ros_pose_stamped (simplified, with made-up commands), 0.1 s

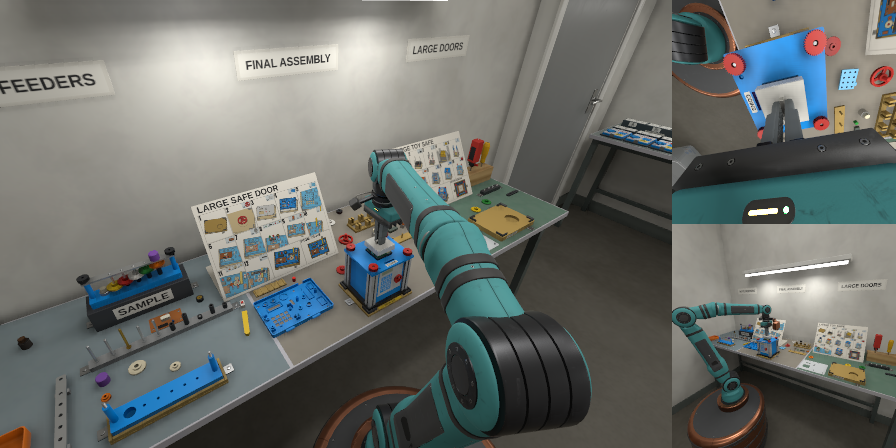R 346 -229 201, 0 0 -100, 98 -22 0, 5. Base. Camera -91 412 771, 57 -60 -56, -72 -69 1
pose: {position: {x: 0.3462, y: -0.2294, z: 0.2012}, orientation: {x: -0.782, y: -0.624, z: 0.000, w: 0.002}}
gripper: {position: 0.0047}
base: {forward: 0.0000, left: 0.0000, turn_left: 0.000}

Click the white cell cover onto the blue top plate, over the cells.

pose: {position: {x: 0.3462, y: -0.2295, z: 0.1932}, orientation: {x: -0.782, y: -0.624, z: -0.001, w: 0.002}}
gripper: {position: 0.0000}
base: {forward: 0.0001, left: 0.0001, turn_left: 0.000}
